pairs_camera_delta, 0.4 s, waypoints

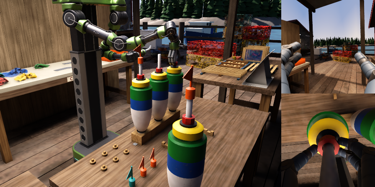R 232 -215 1474, 0 94 33, -63 26 -73, 36, tips 0 -28 145, 12 27 147, -12 24 147. L 29 -447 2002, 22 -66 72, 98 17 -14, 108, tips 0 63 145, 12 -62 147, -12 -62 146. Base. Camera 726, -1 -94 -34

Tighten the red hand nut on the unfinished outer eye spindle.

R: position x=+1 y=+0 z=+0 rotation rx=+0.5 ry=+45.5 rz=+15.6 grip=-8 thumb thumb_x=+0 thumb_y=+3 thumb_z=+0 index index_x=+0 index_y=-2 index_z=+0 middle middle_x=+0 middle_y=-1 middle_z=+0 | L: position x=+0 y=+0 z=+0 rotation rx=+0.1 ry=+0.0 rz=+0.0 grip=+1 thumb thumb_x=+0 thumb_y=+1 thumb_z=+0 index index_x=+0 index_y=+0 index_z=+0 middle middle_x=+0 middle_y=-1 middle_z=+0 | base forward=+0 left=+0 turn_left=+0.0
